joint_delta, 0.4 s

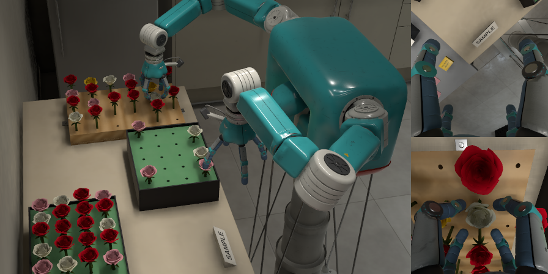R joints 45 82 -57 103 86 -76 -11, 411 -448 74, 0 1 -100, 74 67 1, 54, tips 0 -34 123, 33 0 123, 0 33 123, -34 0 123. L joints 86 68 -55 123 -69 101 -13, 349 227 305, 0 0 -100, 0 -100 0, 126, tips 0 73 123, 73 0 123, 0 -73 123, -73 0 123. Torso joints 511. Base. Camera 752 1315 1259, -23 -76 -61, -96 26 3

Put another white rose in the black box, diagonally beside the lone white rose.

R502489471490488526503500t500500500i500500500m500500500r500500500 L501500500500500501500500
